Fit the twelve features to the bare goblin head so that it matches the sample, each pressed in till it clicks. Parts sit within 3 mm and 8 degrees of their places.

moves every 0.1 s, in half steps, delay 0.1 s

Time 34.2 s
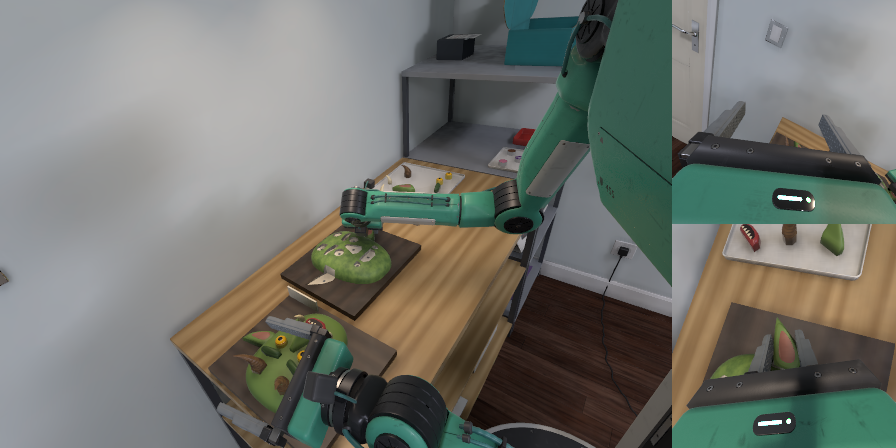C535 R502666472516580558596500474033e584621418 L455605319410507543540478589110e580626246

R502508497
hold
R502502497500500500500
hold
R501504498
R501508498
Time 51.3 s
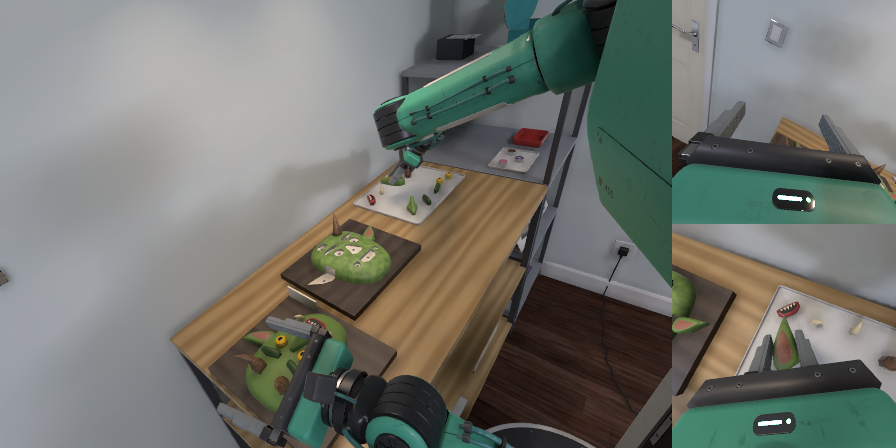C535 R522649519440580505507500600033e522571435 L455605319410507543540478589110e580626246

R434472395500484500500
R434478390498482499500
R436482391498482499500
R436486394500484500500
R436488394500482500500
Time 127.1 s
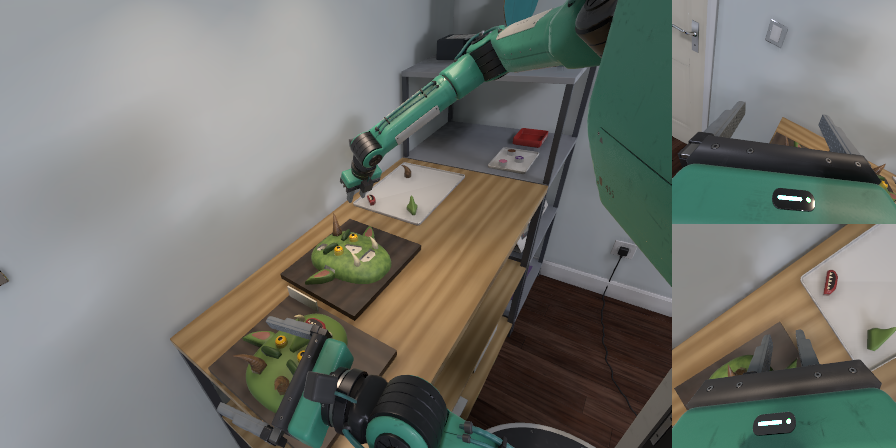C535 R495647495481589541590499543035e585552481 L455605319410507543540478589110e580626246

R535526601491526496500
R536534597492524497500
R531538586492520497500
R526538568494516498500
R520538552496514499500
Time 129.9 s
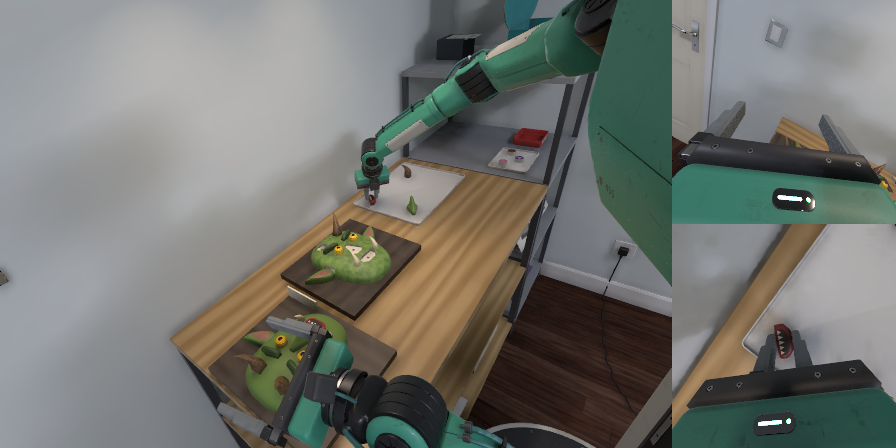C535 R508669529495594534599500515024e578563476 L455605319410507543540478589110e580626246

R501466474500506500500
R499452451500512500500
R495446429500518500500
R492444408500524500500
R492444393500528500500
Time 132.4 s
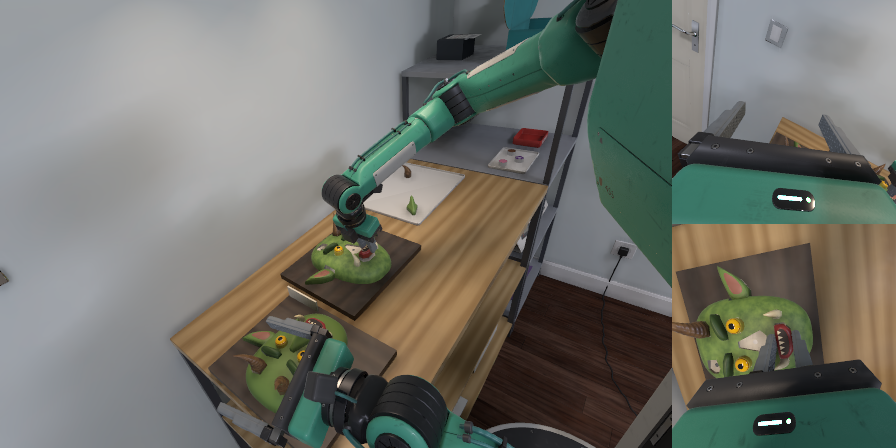C535 R500653436523594527576500435024e562573467 L455605319410507543540478589110e580626246

R503502499
R502508501
R503512499500502500500
R501512498
R499512497
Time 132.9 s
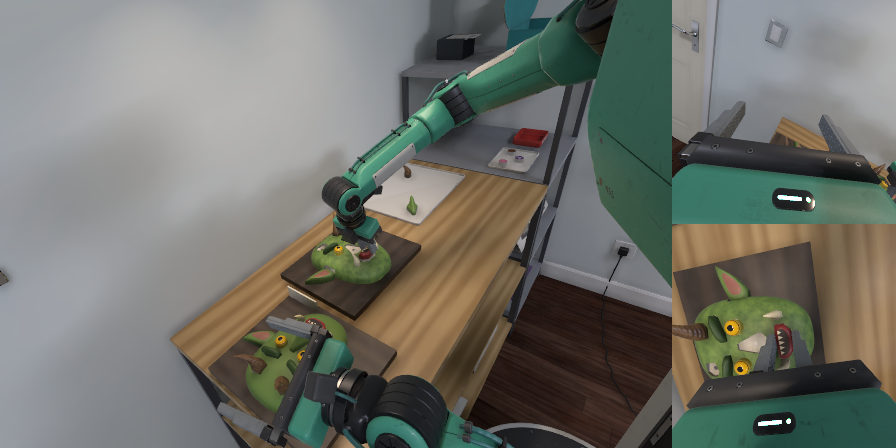C535 R500655437523593527576500434024e562574467 L455605319410507543540478589110e580626246

R502512497
R502508497
hold
hold
hold
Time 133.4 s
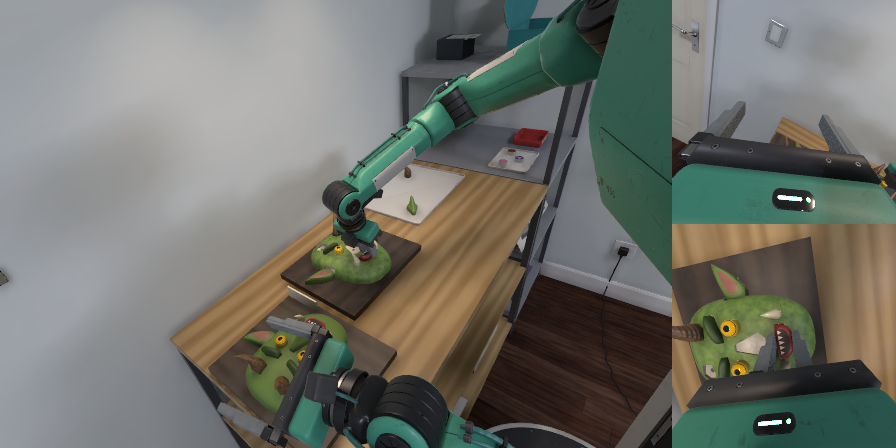C535 R500657437523594527575500434024e562575466 L455605319410507543540478589110e580626246

R503508499
R503514499
R503518499
R503520499
R501520498
R501516498
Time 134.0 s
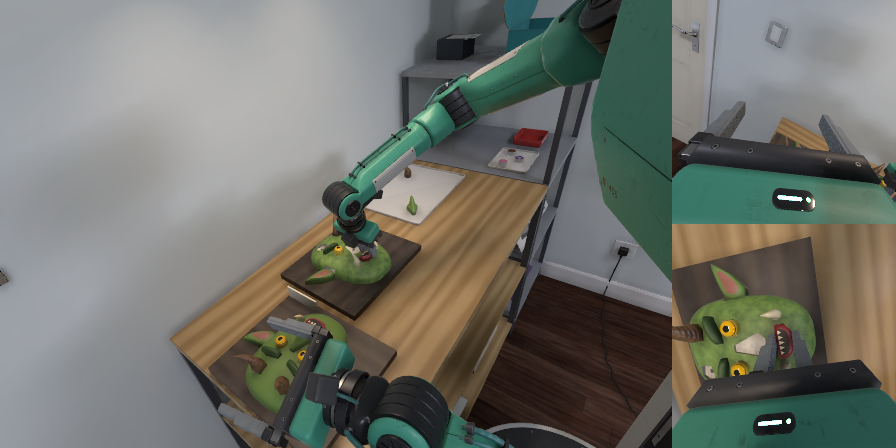C535 R500657437523593527575500434024e562575466 L456605318410507543540478589110e580626247

R503508499
R503498499
R503494499
R501490498
hold
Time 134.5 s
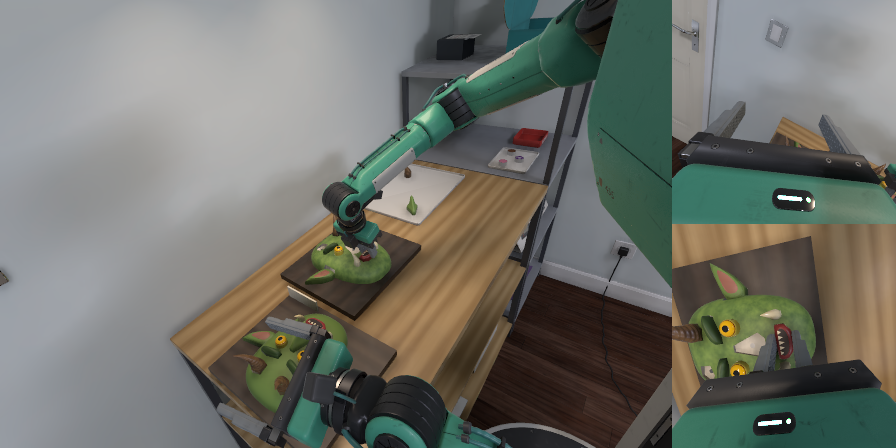C535 R500658437523593527575500434024e562575466 L455605319410507543540478589110e580626246

hold
R501490498
hold
R501490498500500500510
R501490498500500500507
hold
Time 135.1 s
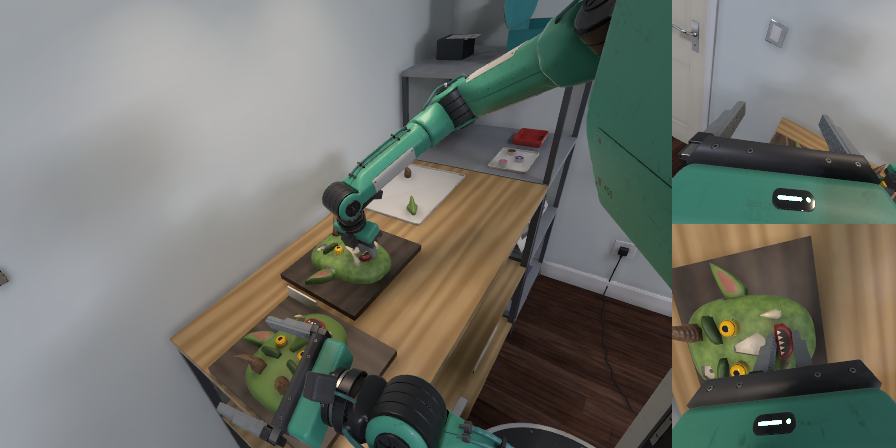C535 R500657437523593527575500434033e562575466 L455605319410507543540478589110e580626246

hold
R501496498
R503480499
R507462504500498500500
R518450527503496499500
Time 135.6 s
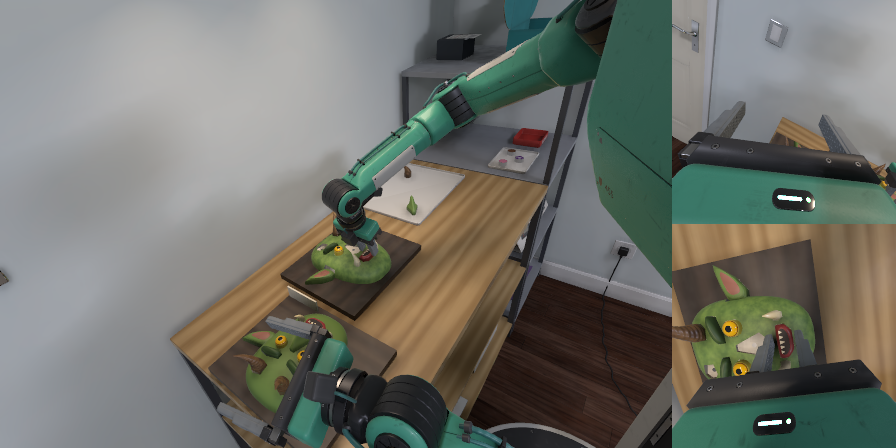C535 R500655437523593527575500434031e563574467 L455605319410507543540478589110e580626246

R533446554504492498516
R550462580505488496500
R559482598506486494500
R564498606506486494500
R564508606508486496500
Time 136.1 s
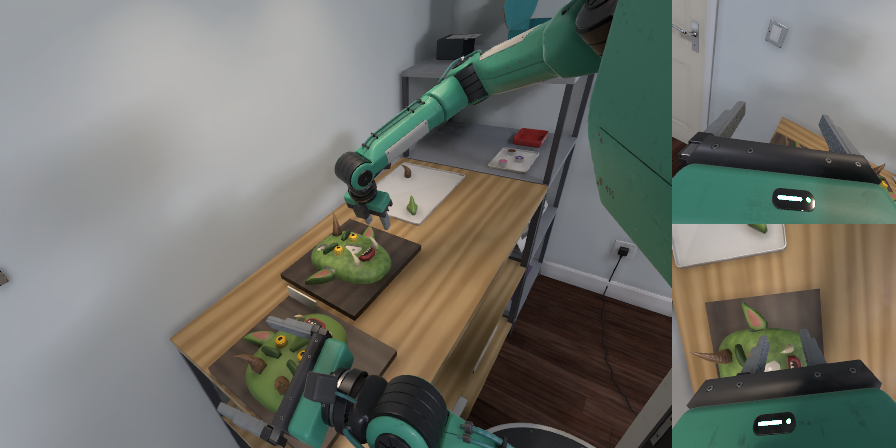C535 R510645454523592532581500441047e574562476 L455605319410507543540478589110e580626246

R560516604508486496500
R559520603508486496500
R560526604507484497500
R561532599507484497500
R559536595508486498500e524476507
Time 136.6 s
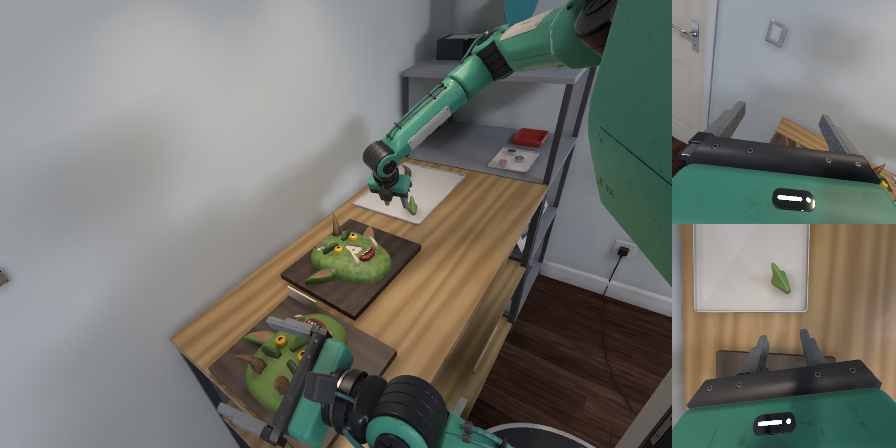C535 R526650483522589541588500453047e590552482 L455605319410507543540478589110e580626246

R553538589508488498500
R543536575506490499500
R535536555504492498500
R522530535503494499500
R512524518502496501500
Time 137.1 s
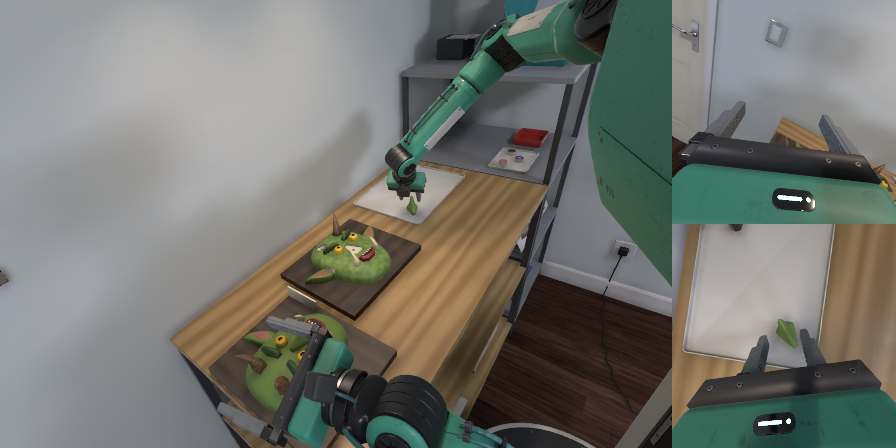C535 R540661506519586548593500463047e595548483 L455605319410507543540478589110e580626246

R507514504
R503502499
hold
hold
R501506498503500499500
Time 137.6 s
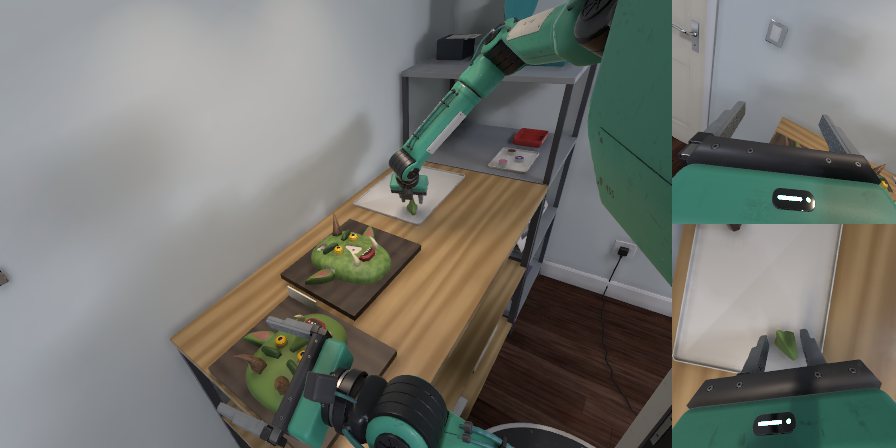C535 R541664509518585549594500465047e595550482 L455605319410507543540478589110e580626246

R500514500503498499500
R500518500
R501516498
R499512497
R501508498
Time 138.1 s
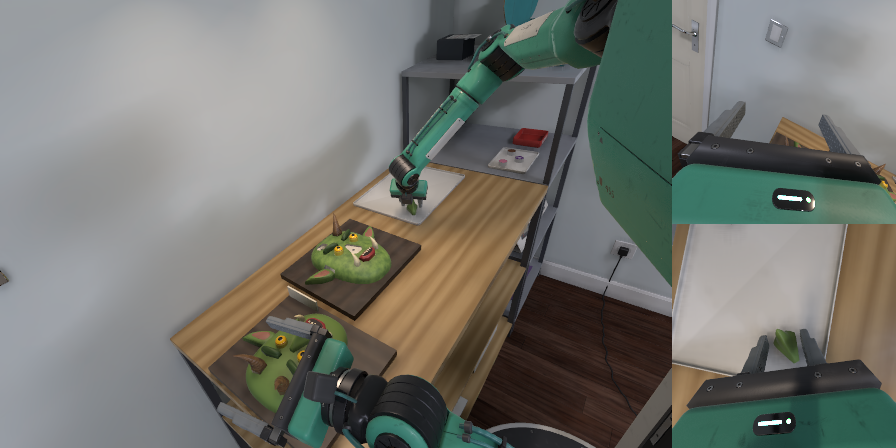C535 R541669509518585550594500465047e593553481 L455605319410507543540478589110e580626246

hold
R502500497
R501498498502500501460
R501498498502500501460
R502498497500500500461
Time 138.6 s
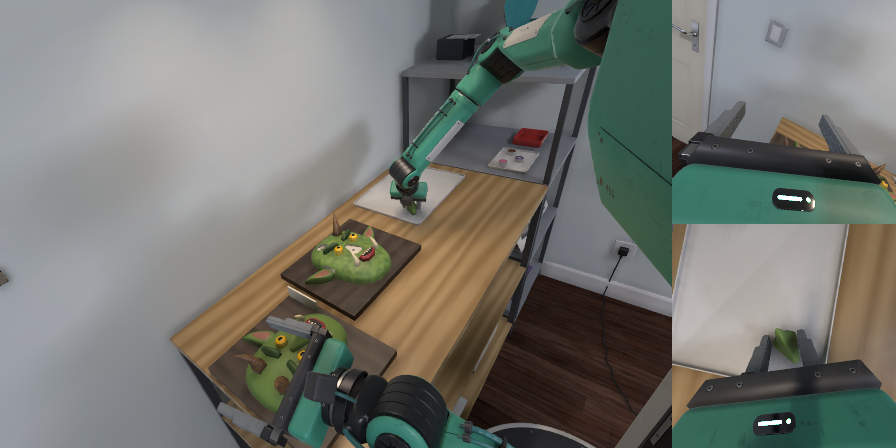C535 R541670510518584550594501466036e592554481 L455605319410507543540478589110e580626246

R502498497
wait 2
R497480493500504500500
R493462486500512500500
R483446472500528500500
R473440458500542500500
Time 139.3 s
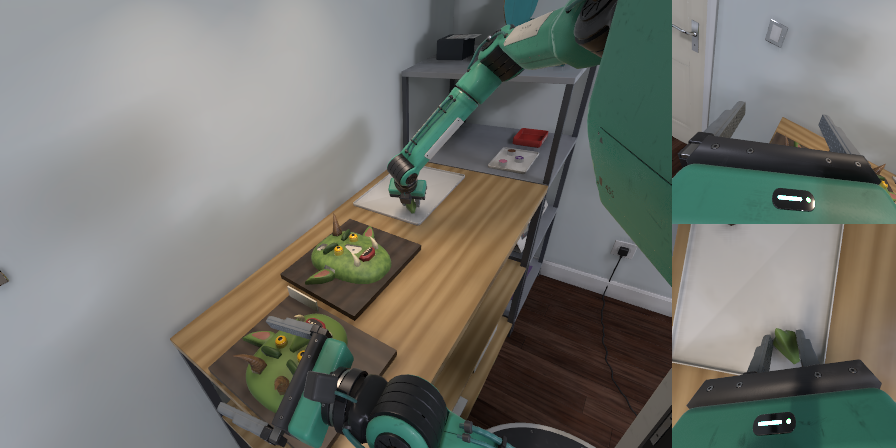C535 R540666508520585549592501462035e593553482 L455605319410507543540478589110e580626246

R467444449500550500500
R465450445500554500500
R464456442500554500500
R464458442500554500500
R465462440500554500500
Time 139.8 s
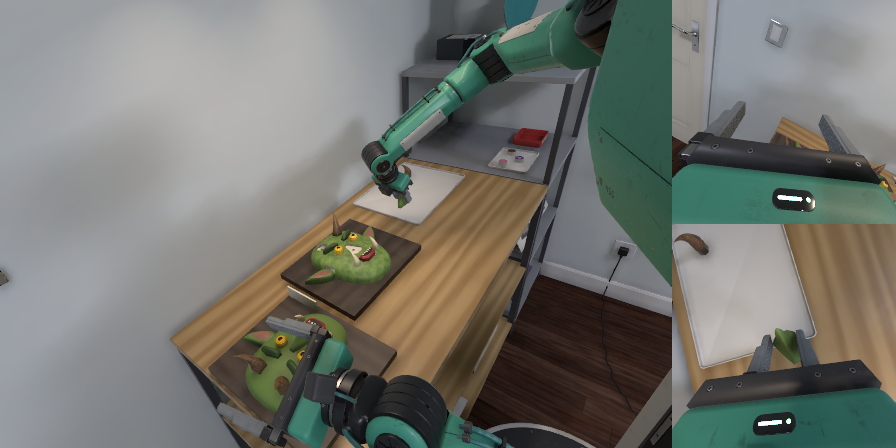C535 R531652494539585535565502424035e587555481 L455605319410507543540478589110e580626246

R464466439500554500500e459518489
R461470440498554499500e457516488
R463472441498554499500
R463474441500554500500
R461476440500554500500
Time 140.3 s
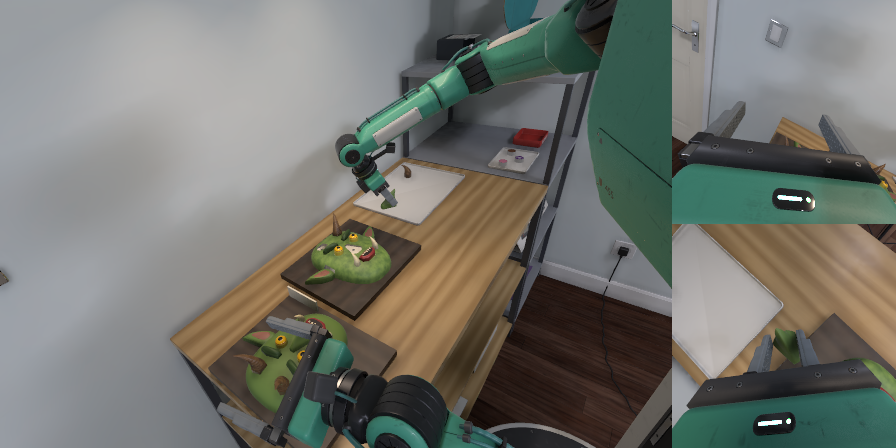C535 R520644478551585511518501402035e577559478 L455605319410507543540478589110e580626246

R459480439500556500500
R461482440500554500500
R459486439499554502500
R457490439499556502500
R457494439500556500500
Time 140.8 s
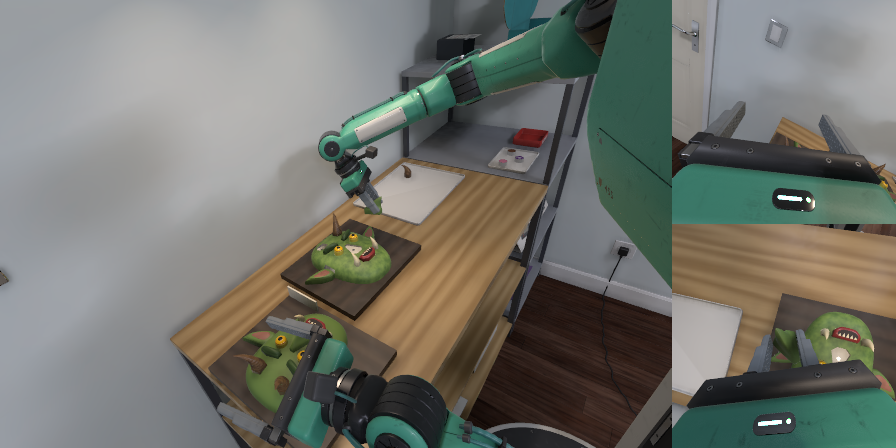C535 R508639462549586484467501406035e570564474 L455605319410507543540478589110e580626246

R457500439500554500500
R457510442499554502500
R456522444499554502500e488520485
R465538452499544502500
R474548463499532502500
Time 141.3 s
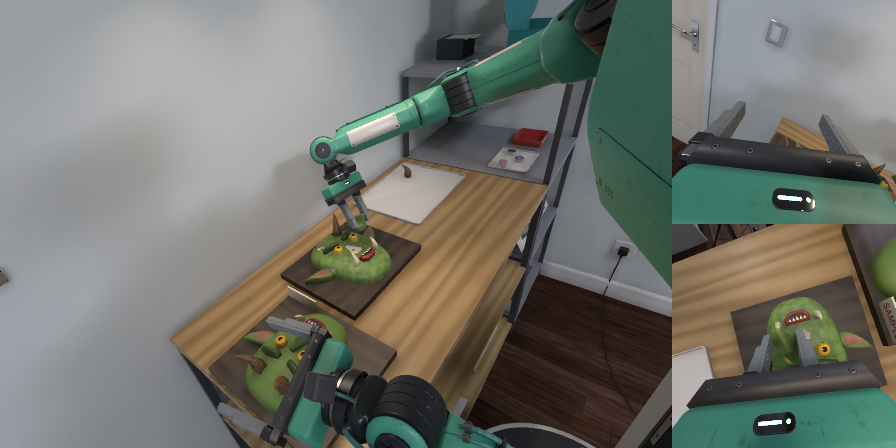C535 R496642446534586461424501435035e567570470 L455605319410507543540478589110e580626246

R484546477500520500500
R495532489500508500500
R501516496
hold
hold
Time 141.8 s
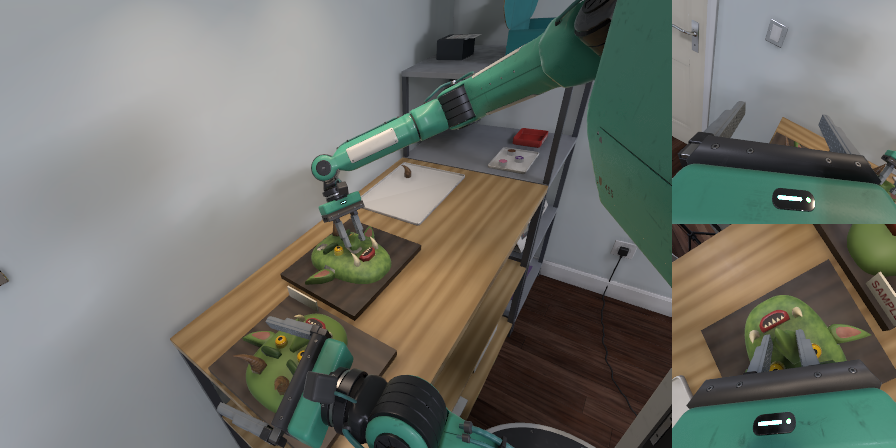C535 R491652441527585455414500449035e565575467 L455605319410507543540478589110e580626246

hold
R502502501
R502506504503500499500
R503510502
R503512499
R501512498
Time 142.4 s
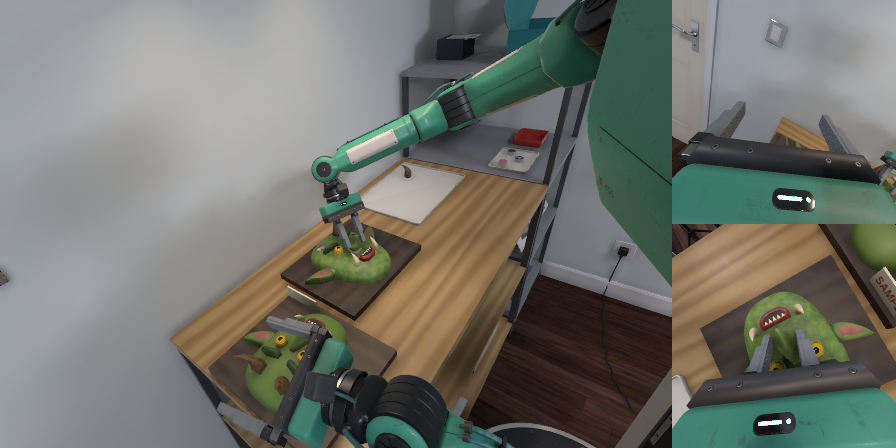C535 R492654442527586456414501449035e564576466 L455605319410507543540478589110e580626246

R501512498
hold
hold
hold
R501508498
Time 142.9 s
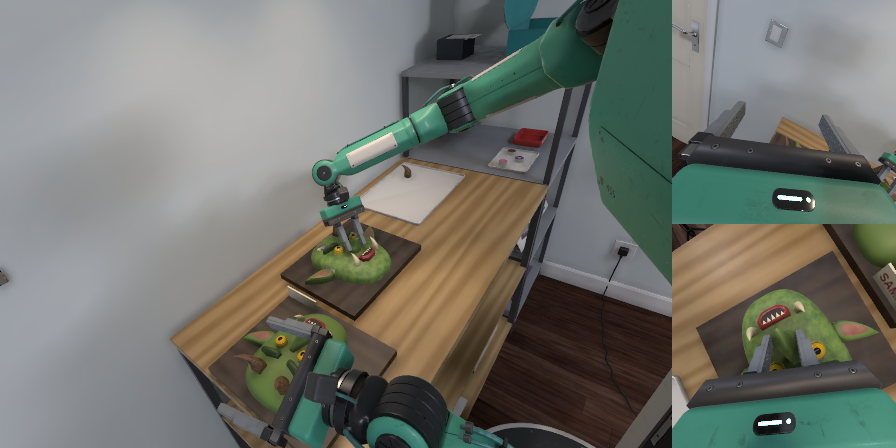C535 R492656442527586456414501449035e564577465 L455605319410507543540478589110e580626246

R501512498
R501516498
R501520498
R501518498
hold
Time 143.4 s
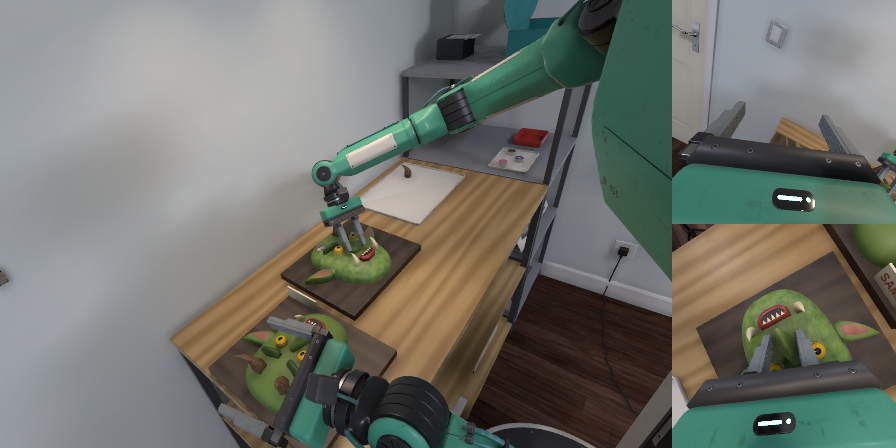C535 R492656442528586456414501449035e563577465 L456605318410507543540478589110e580626247

R501510498
R501502498502502501500
R501498498
R501494498
hold
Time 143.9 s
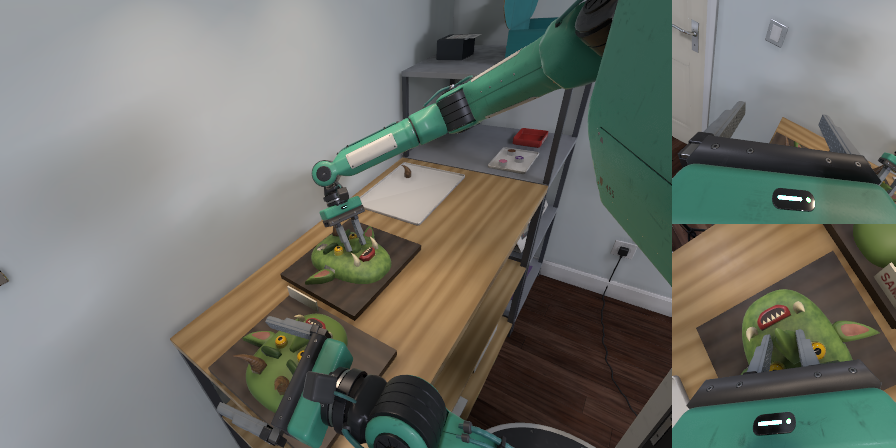C535 R492657442528586456414501449035e564577465 L455605319410507543540478589110e580626247

R501492498
hold
hold
R501492498500502500510
R501492498500502500507
hold
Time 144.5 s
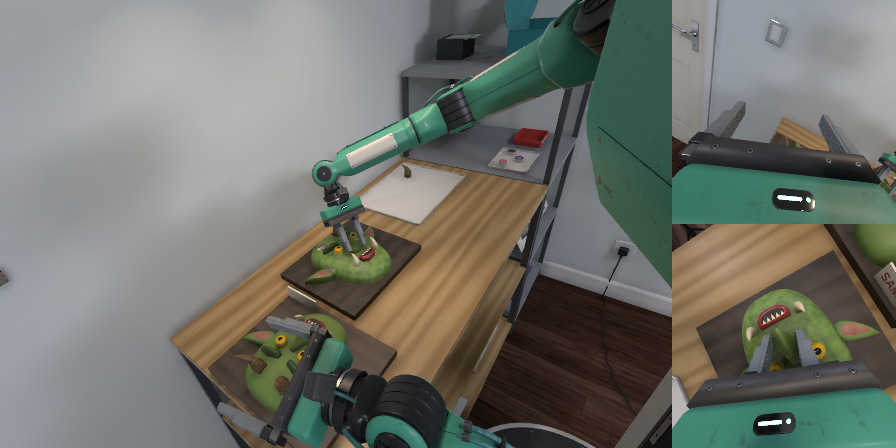C535 R492656442527586456414501449041e564577465 L455605319410507543540478589110e580626246

hold
R503490499
R501470498
R507448512500506500500
R518430531500518500500
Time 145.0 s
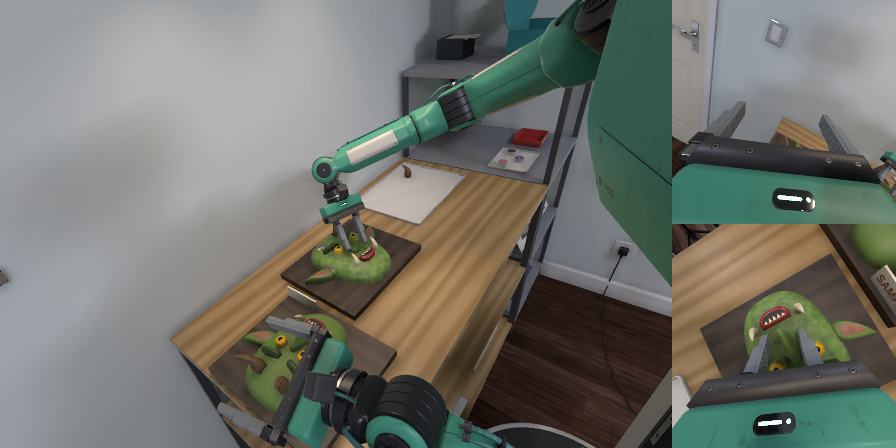C535 R492653442527586456414501450042e565576466 L455605319410507543540478589110e580626246

R528426558497534501500e559448545
R537432581497546501500
R543440594497552501500
R544446600496556499500
R532460577497544501500
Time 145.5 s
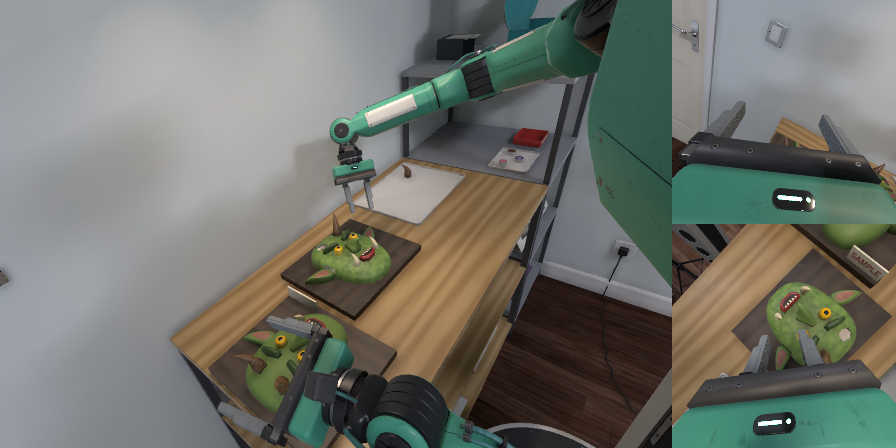C535 R499635460510585449402500481042e582561478 L455605319410507543540478589110e580626246

R517480536500522500500e531494504
R503496502e511530491
Re505542486
R501498498e503542485
Re504544483
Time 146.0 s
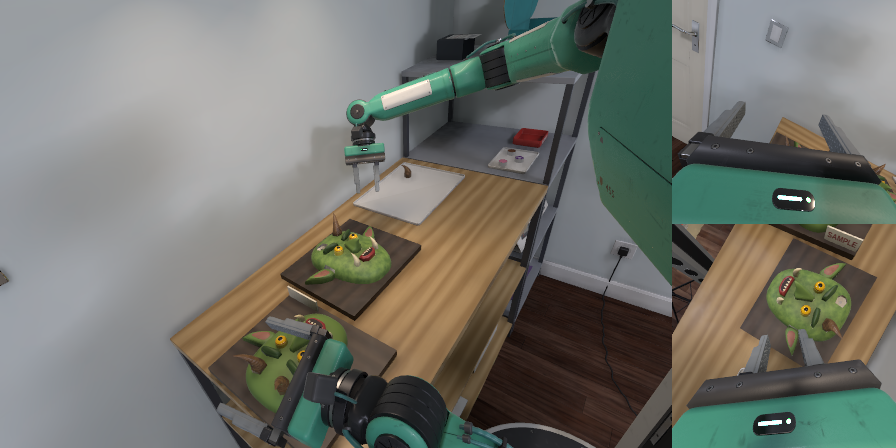C535 R503630470499585447400500502042e592560479 L455605319410507543540478589110e580626246

Re502546482
R504498498e500550478
Re498552474
R501498498500500500503e496552473
R515488532500518500500e518524488
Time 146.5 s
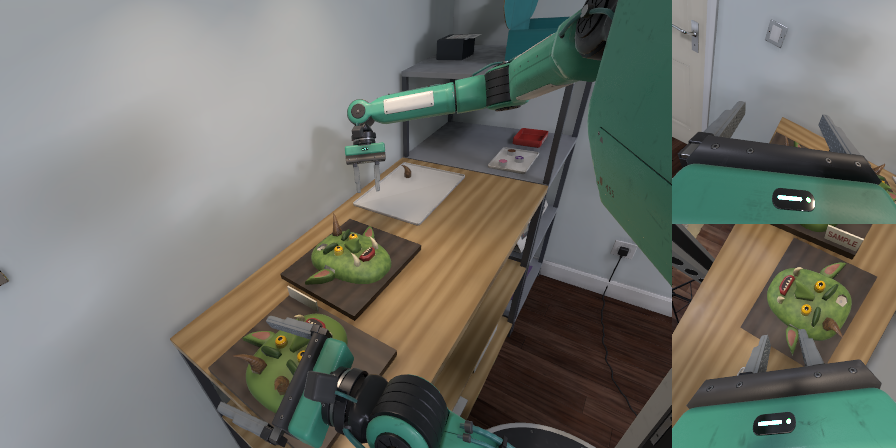C535 R504630470500585447400500501042e593572474 L455605319410507543540478589110e580626246

R533472576497542501500e550484508
R546462604497554501500e565458518
R550464609497558501500e563462514
R546468606499558502500
R544470607499558502500
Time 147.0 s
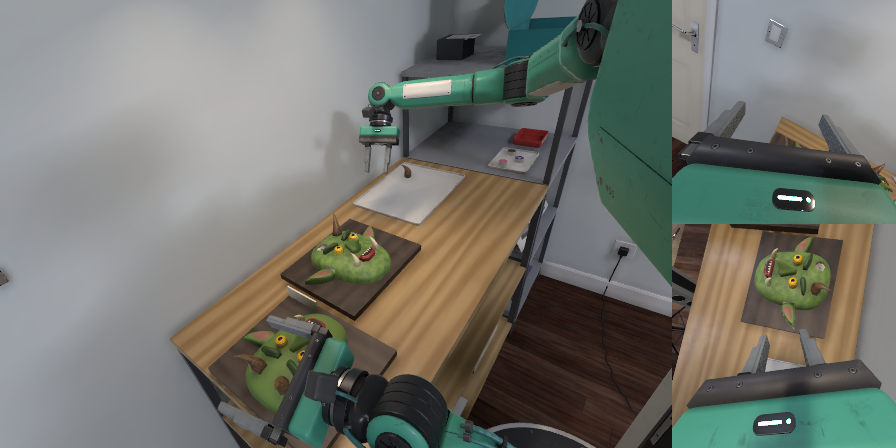C535 R512623491479583449407500538045e606569475 L455605319410507543540478589110e580626246

R544472610499558502500
R547476609499556502500
R549478610499558502500
R549480610499558502500
R549484610499558502500
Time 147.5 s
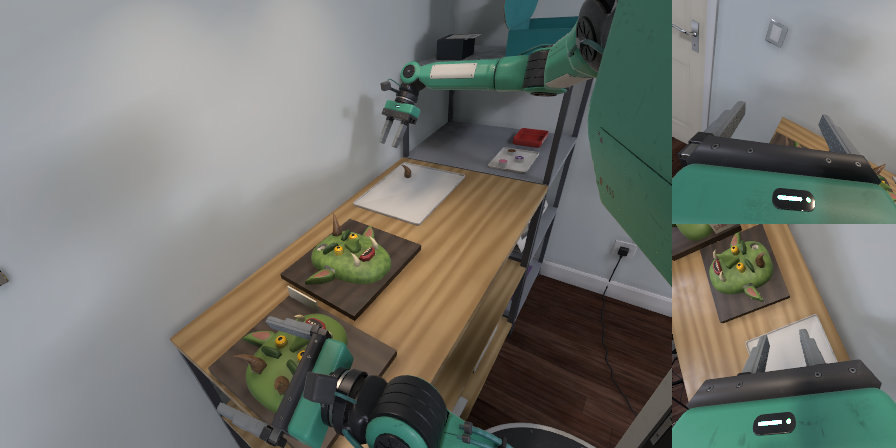C535 R524616521453582467442499581045e618565475 L455605319410507543540478589110e580626246

R547486612501558503500
R549492613501558503500e499490504
R550498609501556503500e493488507
R543504597501550503500e486490507
R537512581502542501500
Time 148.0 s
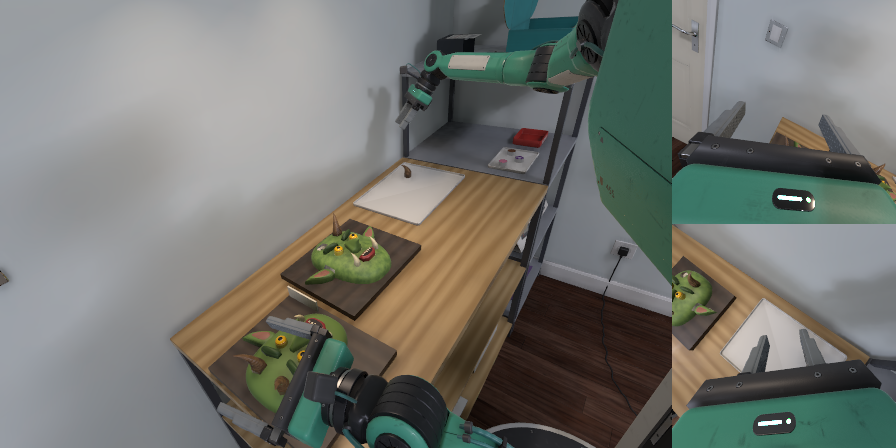C535 R537614553440580496493500600045e619563475 L455605319410507543540478589110e580626246

R528518558500532500500
R516522533500518500500
R507518512503508499500
R502506501
hold
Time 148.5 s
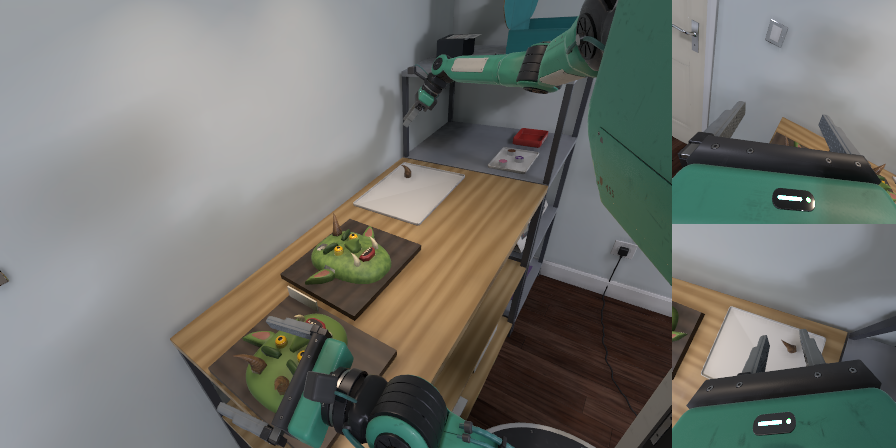C535 R543619567440579510518500598045e614563476 L455605319410507543540478589110e580626246

hold
hold
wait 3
R503496495
hold
hold
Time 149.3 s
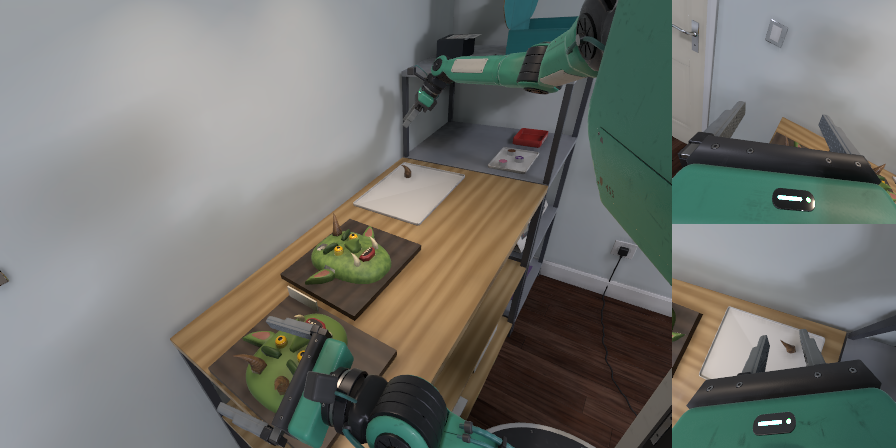C535 R543619567440579511518500598045e615563476 L455605319410507543540478589110e580626246

hold
R501500496
R501504496
R502508497e497512501 L502496497e493512500
R502512497e499518502 Le488520499
R502518497e497522501 Le486524500
